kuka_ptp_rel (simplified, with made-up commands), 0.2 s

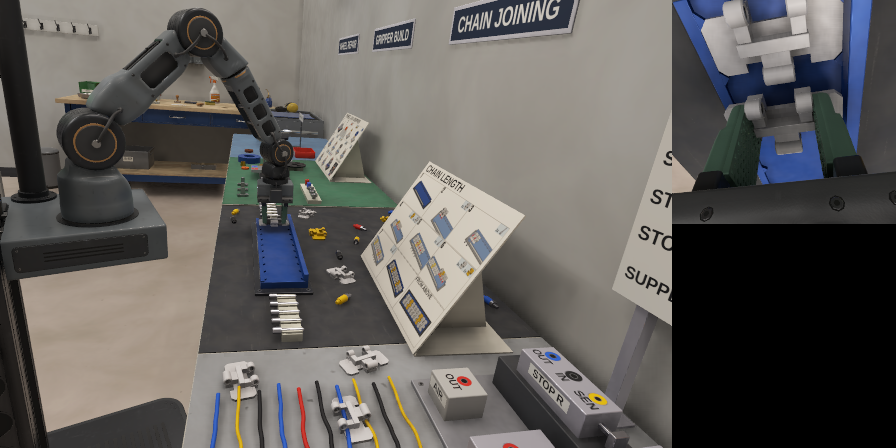R joints -4 38 110 0 33 -65, 491 32 57, 0 0 -100, 94 -35 0, 42. Torso joints 581. Base. Camera 7 -1018 456, 52 79 -33, 85 -52 8

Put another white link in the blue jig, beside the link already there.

PTP_REL {A1 0.05, A2 1.07, A3 -0.83, A4 0.00, A5 -0.24, A6 -0.06}
GRIP(31.6)
